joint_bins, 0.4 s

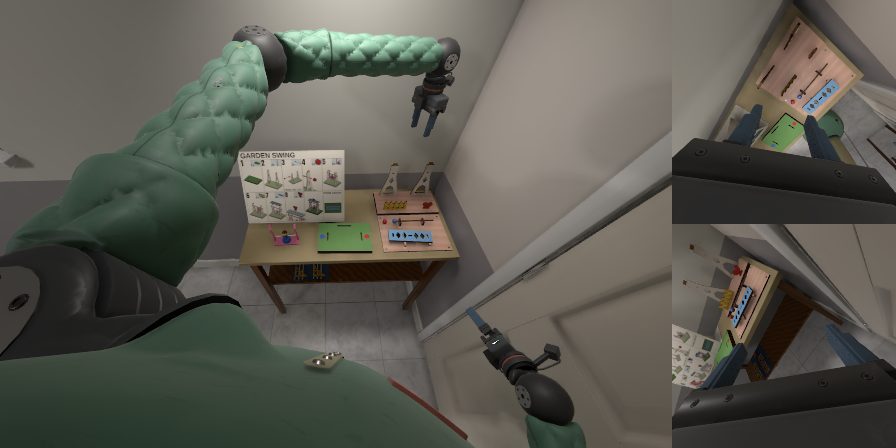R joints -37 28 4 137 28 -41 40, 456 -299 115, 77 29 -57, -12 -81 -58, 110. L joints 95 22 -99 73 96 -85 8, 941 52 397, 0 0 -100, -67 -74 0, 59. Torso joints 869. Base. Head 23 52. Camera 130 28 815, 56 25 -79, 39 -92 0

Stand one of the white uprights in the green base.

128 128 127 127 128 129 127 255 110 131 123 116 118 145 66 64 131 128 128 128 128 128
